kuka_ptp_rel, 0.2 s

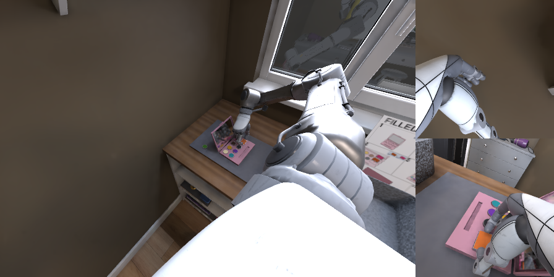R joints 27 86 -69 69 -45 80 60, 356 -563 830, -27 -3 -96, -11 99 0, 18, tips 16 26 122, 17 73 124, 7 48 72, -11 45 64. L joints -2 69 56 141 -120 90 -52, 451 425 1299, 89 -39 -23, -35 -92 18, 104, tips 9 10 133, 25 -112 135, 6 -113 135, -11 -113 131. Torso joints 755. Base. Head -44 48. Camera 110 -55 1452, 48 -46 -75, -69 -72 0

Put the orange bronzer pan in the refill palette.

R: PTP_REL {A1 -0.04, A2 -0.12, A3 -0.02, A4 -0.13, A5 -0.02, A6 -0.04, A7 -0.08}
R: GRIP(2.5)
